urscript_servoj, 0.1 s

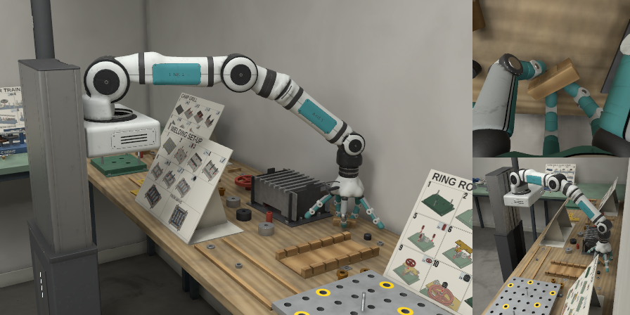R joints 22 82 46 0 53 -62, 710 -263 19, 0 0 -100, 77 64 0, 34, tips 0 -25 147, 112 -37 129, 15 21 146, -15 21 146, -111 -36 131. Torso joints 865. Base. Camera -382 -1400 654, 50 82 -27, 86 -52 1
servoj([0.3851, 1.4225, 0.7971, -0.0001, 0.9247, -1.0765])
rq_move(200)
set_thumb([0.000, -0.025, 0.147])
set_index([0.112, -0.037, 0.129])
set_middle([0.015, 0.021, 0.146])
set_ring([-0.015, 0.021, 0.146])
set_little([-0.111, -0.036, 0.131])
set_torso([0.865])
set_base([0.000, 0.000, 0.0000])

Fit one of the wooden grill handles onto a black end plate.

servoj([0.3844, 1.4213, 0.7992, -0.0002, 0.9224, -1.0759])
rq_move(203)
set_thumb([0.000, -0.023, 0.147])
set_index([0.112, -0.036, 0.129])
set_middle([0.014, 0.020, 0.146])
set_ring([-0.014, 0.020, 0.146])
set_little([-0.112, -0.037, 0.129])
set_base([0.000, 0.000, -0.0001])
